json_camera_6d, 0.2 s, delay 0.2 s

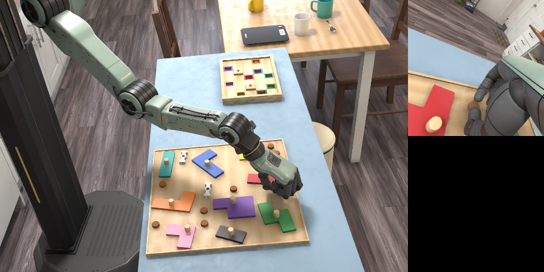R 228 169 1427, 11 79 61, 91 17 -37, 4, tips 22 37 129, 24 69 131, 8 52 85, -13 49 76. Base. Camera 1848, -9 -78 -61
{"arm": {"position": [0.228, 0.169, 1.427], "rotation": [0.395, -0.594, 0.700, 0.912, 0.166, -0.374], "gripper": 0.004, "thumb": [0.022, 0.037, 0.129], "index": [0.024, 0.069, 0.131], "middle": [0.008, 0.052, 0.085], "ring": [-0.013, 0.049, 0.076]}, "base": [0.000, 0.000, 0.000]}

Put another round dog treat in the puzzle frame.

{"arm": {"position": [0.225, 0.106, 1.421], "rotation": [0.306, -0.608, 0.732, 0.946, 0.105, -0.308], "gripper": 0.001, "thumb": [0.022, 0.039, 0.128], "index": [0.024, 0.067, 0.130], "middle": [0.008, 0.052, 0.085], "ring": [-0.013, 0.049, 0.076]}, "base": [0.000, 0.000, 0.000]}
